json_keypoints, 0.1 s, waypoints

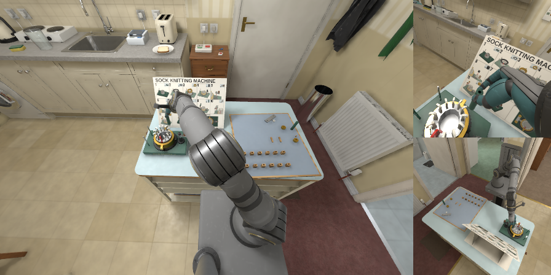R 506 371 206, -5 46 -89, 99 11 0, 4, tips 14 27 104, 13 49 105, 5 38 53. Base. Camera 12 161 698, 58 1 -81, 2 -100 0
{"arm": {"points": [511.3, 315.9, 312.7, 493.6, 370.0, 206.4, 517.4, 372.7, 206.5], "thumb": [14.0, 27.0, 103.9], "index": [13.2, 49.1, 105.2], "middle": [5.3, 38.0, 52.7]}, "base": [0.0, 0.0, 0.000]}

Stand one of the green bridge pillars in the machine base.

{"arm": {"points": [511.5, 418.7, 319.5, 492.0, 472.6, 213.6, 511.7, 476.1, 213.6], "thumb": [14.8, 42.4, 98.8], "index": [15.2, 35.4, 100.0], "middle": [5.3, 38.1, 52.6]}}
